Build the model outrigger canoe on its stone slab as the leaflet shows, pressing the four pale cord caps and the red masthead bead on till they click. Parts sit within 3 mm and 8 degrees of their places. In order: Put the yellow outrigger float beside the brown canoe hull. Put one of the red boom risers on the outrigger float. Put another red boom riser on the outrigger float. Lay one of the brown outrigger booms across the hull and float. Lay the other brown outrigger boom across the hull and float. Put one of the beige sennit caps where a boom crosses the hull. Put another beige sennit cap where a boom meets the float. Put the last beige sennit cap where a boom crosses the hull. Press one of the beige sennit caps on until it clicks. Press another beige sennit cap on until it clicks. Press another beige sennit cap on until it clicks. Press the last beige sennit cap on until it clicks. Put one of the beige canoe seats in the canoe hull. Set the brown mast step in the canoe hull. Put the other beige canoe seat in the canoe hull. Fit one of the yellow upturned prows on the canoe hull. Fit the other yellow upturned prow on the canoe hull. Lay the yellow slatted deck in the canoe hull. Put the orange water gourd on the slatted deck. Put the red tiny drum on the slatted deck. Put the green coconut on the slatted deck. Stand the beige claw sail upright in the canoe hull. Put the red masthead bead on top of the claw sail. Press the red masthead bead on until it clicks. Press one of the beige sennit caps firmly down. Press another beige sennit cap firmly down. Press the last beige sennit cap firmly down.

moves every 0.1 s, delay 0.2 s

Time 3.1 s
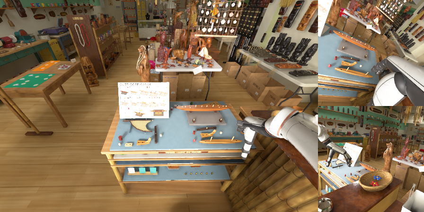C538 R606629348499600500540501592137t521485675i530648677m506649678r482650673l460647646e544531235

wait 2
Ri501500500m501500500r500485502l500497502
Ri503500500m502500500r501441491l502469509
Rm503500500r502417458l509424494
Ri502501500r503433425l510416454
Rr502471437l506449436
Rl501488453
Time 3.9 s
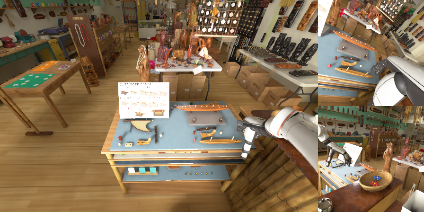C538 R606629348499600500540501592137t521485675i533648677m508649678r484571644l467584648e544531235

R500500500r501500493l500501482
Rr501500497l500502494
Rr500501498l501501496 B504501500
R500499499l501500497 B514505500
Rl501500498 B526509500
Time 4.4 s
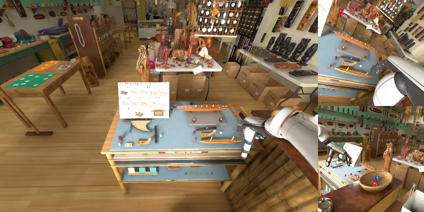C538 R606629349500600500540500592137t521484675i533648677m509649678r486557595l469555587e544531235

B538514500
B548517499
B554519499
B556519500
B556519500
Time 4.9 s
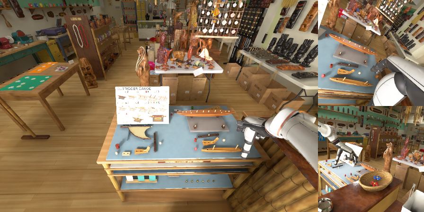C538 R606629348500600500540500592137t521484675i533648677m509649678r486557594l470556585e543531232

B552518499
B545516499
B534512500
B522508500
hold
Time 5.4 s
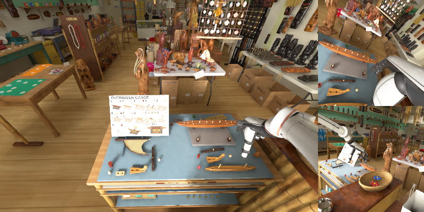C538 R606629348499600499540501592137t521484675i533648677m509649678r486557594l470556585e543531232

hold
hold
hold
hold
hold
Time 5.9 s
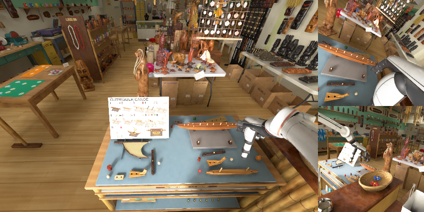C538 R606629348499600500540500592137t521484675i533648677m509649678r486557594l470556585e543531235

hold
R500500499
R500505499e500505500
R500511500e500512500
R500515500e500516500
R500512500e500514500
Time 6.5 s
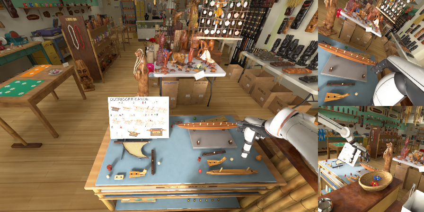C538 R606629348499600500540501592137t521484675i533648677m509649678r486557594l470556585e544531235

R500506499
hold
hold
hold
hold
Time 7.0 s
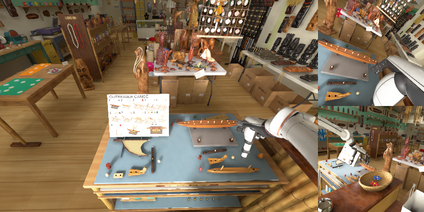C538 R606629348499600500540500592137t521484675i533648677m509649678r486557594l470556585e543531235

Rt500503501i501497501m500497500
R501501499t500508502i501491501m500492500
R501502498500499500500t500512501i500488500m500488500
R501504498500498500500t500512500i500491499m500488500
R501505498500498500500t500510499i500491499m500488500
R501506497500498500500t500510500i500488500m500488500
R502507496500497500500t500513500i500487500m500488500
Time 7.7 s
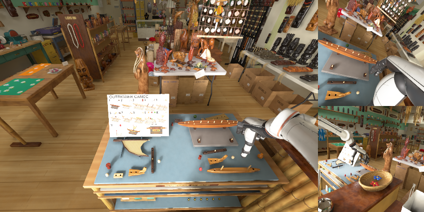C538 R606630348500600500538500592117t522497677i534635678m509637678r486557594l470556585e544531235

R502509495500496500500t500513500i500487500m500488500
R502511495500496500500t500511500i500488500m500488500
R502512495500495500500t500510500i500488500m500488500
R503512495500495500500t500510500i500488500m500488500
R503513494500495500500t500509500i500488500m500488500
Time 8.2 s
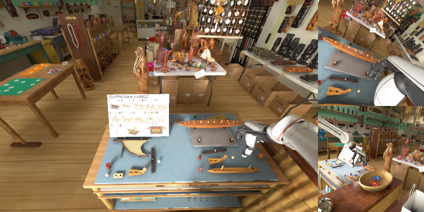C538 R607635346500600499533501595079t522515677i534615678m509617678r486557594l470556585e544531237

R502513494501495500500t500509500i500489500m500488500
R503513494501495500500t500509500i500495500m500495500
R503513494500495500500t500510500i500497500m500495500
R502513494500495500500t500506499i500495499m500495499r500500499l500500499
R502513494500495500500t499500500i500499500m500498500r500499500l501500500
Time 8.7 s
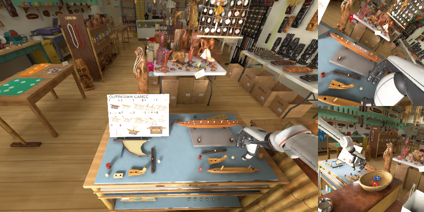C538 R608642344500600500523500597047t522530677i534597678m509599678r486557594l470556585e546531240

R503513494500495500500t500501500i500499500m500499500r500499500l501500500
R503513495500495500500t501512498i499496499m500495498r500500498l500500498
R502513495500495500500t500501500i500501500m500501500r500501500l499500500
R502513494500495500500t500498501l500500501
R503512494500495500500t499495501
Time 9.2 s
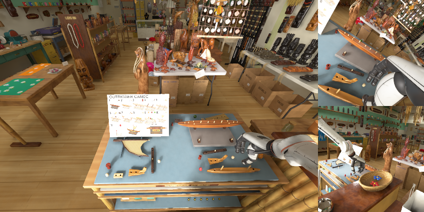C538 R610649341500600500513500599034t522539676i533594677m509594677r486557593l470556584e549531244

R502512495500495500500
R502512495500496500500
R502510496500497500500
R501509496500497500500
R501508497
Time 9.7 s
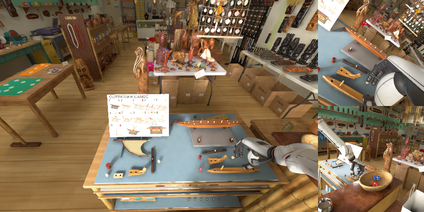C538 R611656338500600500504500600038t521537676i534596678m509596678r486557594l470556585e554531248

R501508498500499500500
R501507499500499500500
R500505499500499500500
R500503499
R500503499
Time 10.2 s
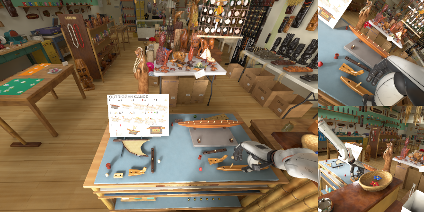C538 R611661337500600500500500600038t521537676i534596678m509596678r486557594l470556585e557531250

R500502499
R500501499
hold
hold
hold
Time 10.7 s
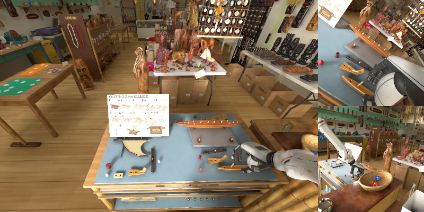C538 R611663337500600500500500600038t521537676i534596678m509596678r486557594l470556585e558531251

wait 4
R503492500
R509487502
R522491507
R531500509500499501500
R525506507
R513509504
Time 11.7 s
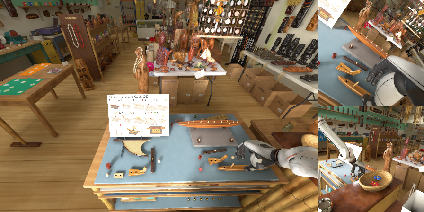C538 R616659338500600500500500600038t521537676i534596678m509596678r486557594l470556585e560532252

R504506501
hold
hold
R499505499
R499512499
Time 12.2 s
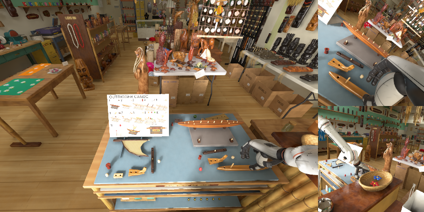C538 R624662340499600500499500600038t521537676i534596678m509596678r486557594l470556585e566533257

R500519499
R500522499
R500523499
R500521500
R500516500
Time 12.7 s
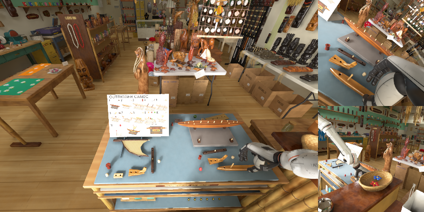C538 R623670340499600500499500600038t521537676i534596678m509596678r486557594l470556585e570535260

R500511499
R500504499
hold
hold
hold
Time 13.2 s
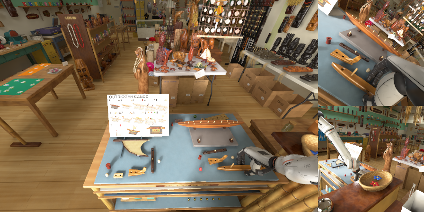C538 R624678340499600500499500600038t521537676i534596678m509596678r486557594l470556585e575537264

Rt500503500i500498500m500498500
Rt500505500i500496500m500495500
Rt500505500
Rt500504500i500496500m500495500
Rt500503500i500496500m500495500
Rt500503500i500496500m500495500
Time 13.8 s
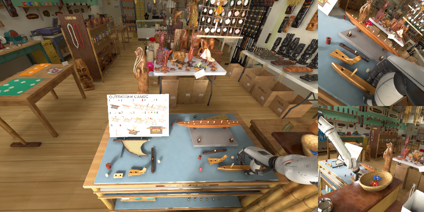C538 R624677340499600500499500600029t521542676i534592678m509592678r486557594l470556585e575537264

Rt500504500i500496500m500501500
Rt500501500i500501500m500499500
Rt501509498i499497499m500495498r500500498l500500498
Rt501518494i499492497m500490496r500500496l501500496
R499499500t502524492i498488496m500488495r500500496l501501496
R499492500r500500496l501501496
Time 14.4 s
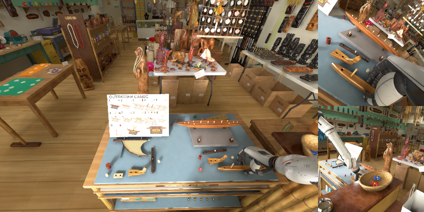C538 R624677340499600500499500600022t522545677i533589678m509588678r486557592l469556584e575537264

R499482500i498488496m499488495r500500496l501501496
R498471502r500501496
R496464506r500501496l500501497
R491463514r500501496l500501497
R487467522
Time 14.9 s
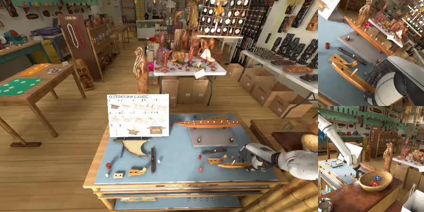C538 R623669341500600501499499600020t522546676i533588677m509588678r486558586l470557577e570535261

R481476530r499501497l500501497
R477485537
R475495542r499502498l500501498
R474502544
R473507544
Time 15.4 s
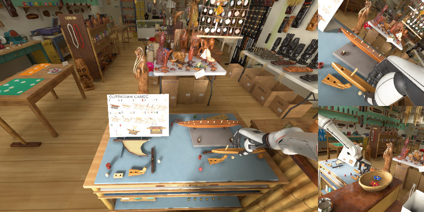C538 R614656357500600500499500600020t522546676i533588677m509588678r486559581l469559573e563533259

R473508543i499489497r500501499
R476510539
R480511532
R487511521
R493509510
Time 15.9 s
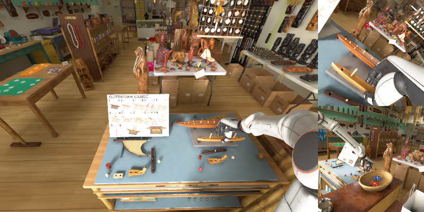C538 R601661379499600499499501600020t522546676i534588678m509588678r486561580l469559572e565537271

R498504502
hold
R500499499
hold
R500500499
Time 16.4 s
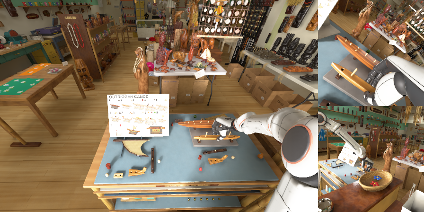C538 R598664384499600500499500600020t522546676i534588678m509588678r486561580l469559572e566539276

R500501499501500500500
R501503499502499501500
R501505499502499501500
R500507499
R499507498
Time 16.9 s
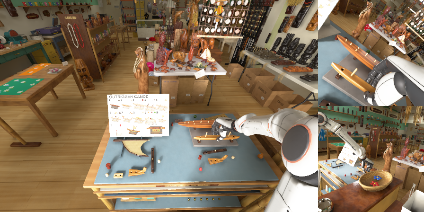C538 R598665384499600501498499600020t522546676i534588678m509588678r486561580l469559572e566539277

R500507499
R500506499
R500504499
R500501499
R500500499
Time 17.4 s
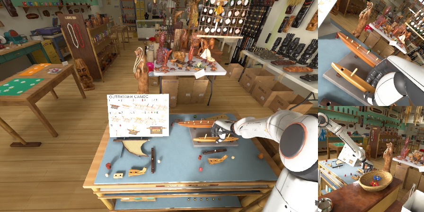C538 R598669384499600502498498600020t522546676i534588678m509588678r486561580l469559572e568540279

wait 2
R500499499t501511497i499494498m500494498
R500498499t500499500i500499500m500499500
Ri500501500m500501500
Rt500499500i500502500m500502500
Rt500499500i500503500m500502500
Rt500498500i500503500m500503500
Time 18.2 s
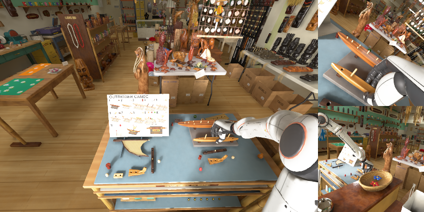C538 R598669384499600502498498600024t522544676i534589678m509588678r486561580l469559572e568540279

Rt500495500i500504500m500504500r500499502l501498504
Rm500504500r500497509l500498504
Rl501497508
R500494499t500503500i500499500m500498500r500498510l501498509
R500486499t500510499i499496500m500495499r500500504l501499505
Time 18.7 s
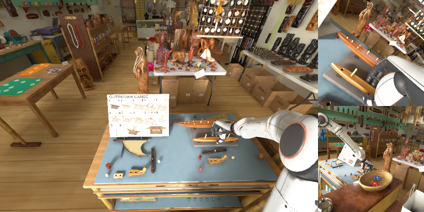C538 R598669384499600502498498600033t522539676i534594678m509594678r486559583l469557575e568540279

R498476497t500501500i499500500m500499500r500500504l500500503
R493467493500498500500t500507498i499496499m500496499r500500499l501500500
R485468486499495499500t500496500i501500500m500501500r500500502l501500501
R475476477499493499500t500497501
R467490470499490500500l500500501
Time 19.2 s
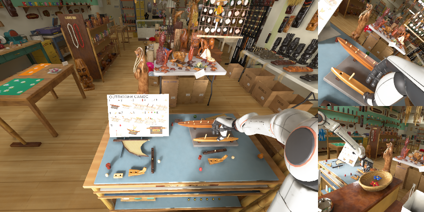C538 R597660383499600503497497600026t522544676i533592678m509591678r486557593l470555584e565537273

R463502466499488500500
R461511465498488501500
R461516466498488501500
R465521468499489501500
R471525473499491501500
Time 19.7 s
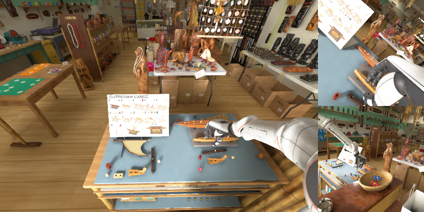C538 R579656368500600502479498598029t521541677i534592678m509592678r486557594l470555585e556532259

R480524482499494501500
R490520490499497501500
R497512496
R499505498
hold
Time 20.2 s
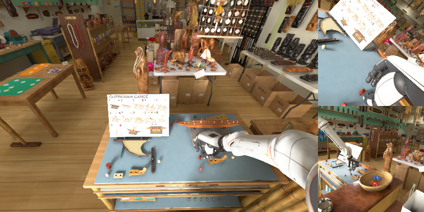C538 R566668357500600501466499594029t521541677i534592678m509592678r486557594l470555585e555532257

hold
hold
R501508499
R501516499
R501519499
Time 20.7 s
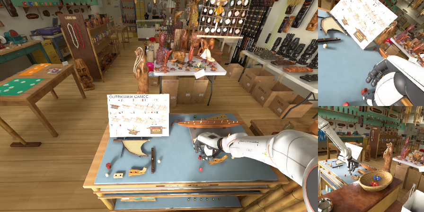C538 R566669357500600501466499594029t521541677i534592678m509592678r486557594l470555585e555532258

R500515500
R500508499
hold
hold
hold
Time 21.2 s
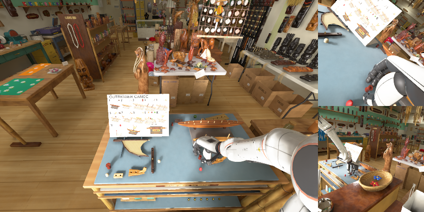C538 R566677356499600500466500594029t521541677i534592678m509592678r486557594l470555585e558534265

Rt500504500i499498500m500498500
Rt500506500i499496500m500496500
Rt500506500i500496500m500496500
Rt500505500i500496500m500496500
Rt500505500i500496500m500496500
Rt500504500i500496500m500496500
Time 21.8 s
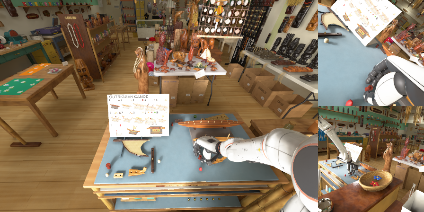C538 R566677356499600500466499594021t522547677i533588678m509588678r486557594l470555585e558534265

Rt500505500i500495500m500496500
Rt500505500i500495500m500496500
Rt499500500i500495500m500500501
Rt500505498i500499499m500499499r500500499
Rt501512495i499497498m500495497r500500496l500501497
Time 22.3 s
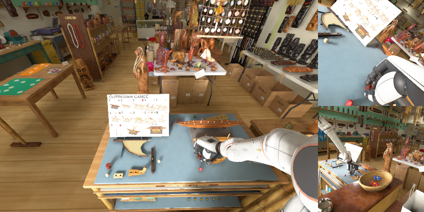C538 R566677356499600500466499594009t522552677i534582678m509583678r486557594l470555585e558534265

Rt502519493i498494497m499492496l501501496
R500498500t502518494i498492497m499491496r500500496
R501492500i498491497r500500496l501501496
R504485502500499500500r500500496
R513478507t501516495r500501496l500501497
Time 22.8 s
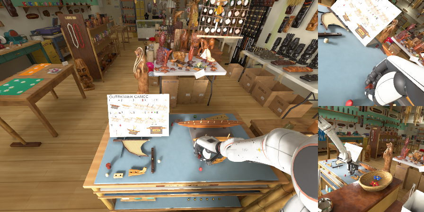C538 R566677356499600500466499594006t522555676i534582678m508582677r486557590l470556581e558534265

R524475512r500501496l500501497
R533476517
R538479520r500501496l500501497
R540481522
R541482522m500493497r499501497l500501497
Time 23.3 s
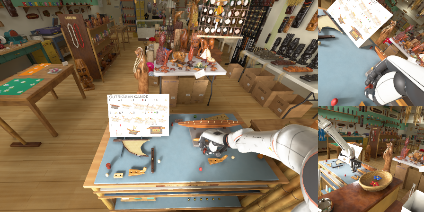C538 R573667361499600501465499594005t522555676i534582678m508582677r486558584l470558576e558533262

R542482522
R542481523r499502499
R541481523
R540482522
R537486519
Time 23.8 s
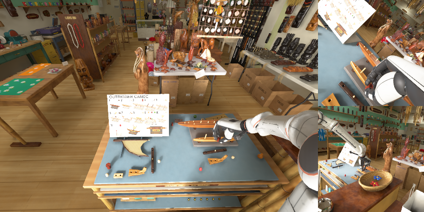C538 R598656374499600500465500594005t522556676i534582678m509582677r486559580l469559572e567537271

R531491516
R521498511
R510503505
R503503501
hold
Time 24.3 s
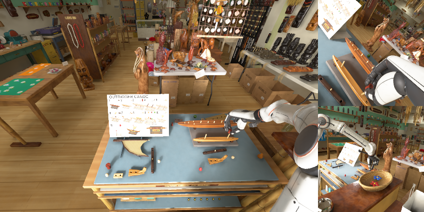C538 R615650383499600500465500594005t522556676i534582678m509582677r485560580l469559572e576543279

R500499499
hold
hold
R500500497502500500500
R501502496505500501500
R502504496506500501500
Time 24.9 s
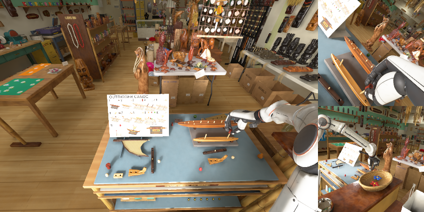C538 R617651384499600500465499594005t522556676i534582678m509582677r485560580l469559572e577543280

R502506496504500501500
R500510498502500501500
R500514499
R500520499
R500523499
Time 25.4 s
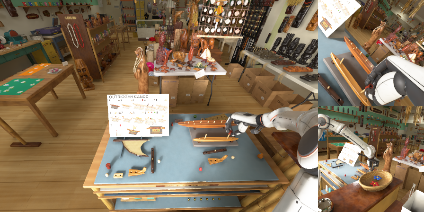C538 R617654383498600508465492593005t522556676i534582678m509582677r485560580l469559572e578543279

R499519498i498490496r500501499
R499512499
R500505499
hold
hold
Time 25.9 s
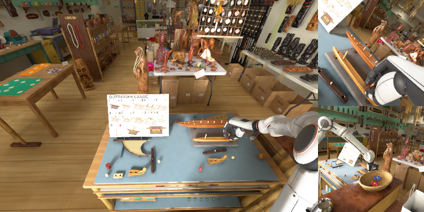C538 R617664383498600508465492593005t522556676i534581677m508581677r486561579l469559572e580546282

hold
R499499499t500507498i499495499m500497499
R499498499t501500500i500500501m500499500
Rt500499500i500501500m500501500
Rt500499500i500501499m500502500
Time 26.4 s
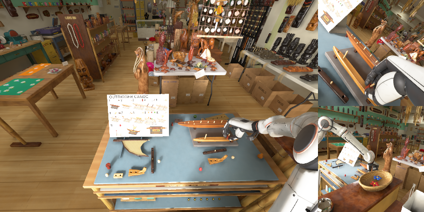C538 R617665383498600508465492593006t522555676i535582678m508582677r486561579l469559572e581546282

Rt499499500i500502499m500503500
Rt500498500i500503500m500503500
Rt499490500i499508500m500508500r500498505l501498505
Ri499506500m500506500l500498505
Ri499503500m500503500r500496506l501497508
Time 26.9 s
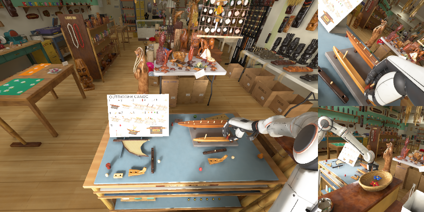C538 R617665383498600508465492593012t522552677i535585678m508585677r486561579l469559572e580546282

R500497499t500499500i500499500m500499500r500498507l500499505
R500490499r500499506l500500504
R499482500r500501505l501500502
R494473502r500500503l501500502
R486469506499501500500r500500503l501500502
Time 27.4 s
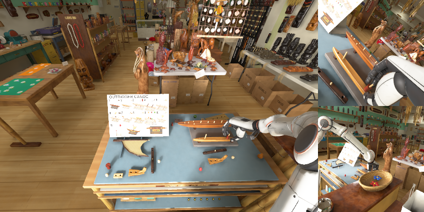C538 R617662383498600508465492593025t521544677i534589678m508590677r486557590l469556581e580546281

R473475513499502501500l500500502
R460485519499502501500
R454493521498502501500l501499501
R451495522498502502500
R451496523499502502500
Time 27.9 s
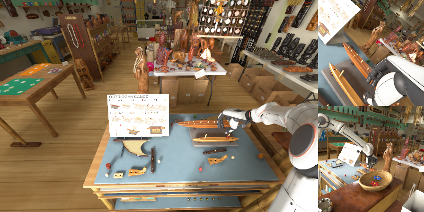C538 R606651389497600506468493594024t521544677i534589677m508590677r486557594l469556584e573542279

R451496523499502502500
R450496523
R450497523499502502500
R450497522499502502500
R451497523500502502500
